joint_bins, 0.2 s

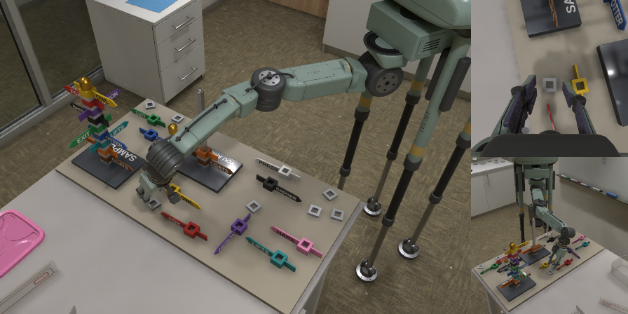R joints 12 94 -98 39 74 -93 99, 954 -16 835, 13 -42 -90, -96 -29 0, 48. Torso joints 620. Base. Camera 1079 808 1802, -30 -63 -72, -91 42 0

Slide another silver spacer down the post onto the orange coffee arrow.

128 125 128 128 126 130 129 102 128 128 128 128
